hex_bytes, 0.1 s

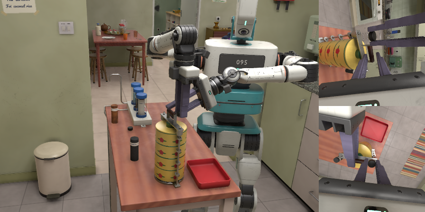R 85 390 972, 0 100 0, 39 0 -92, 25. L 56 411 1032, -84 42 -33, -39 -91 -16, 30. Base. Camera 682, 1 36 93, 100 -3 0

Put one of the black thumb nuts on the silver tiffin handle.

800800800800800800D918087F8815800800800C4A800800800
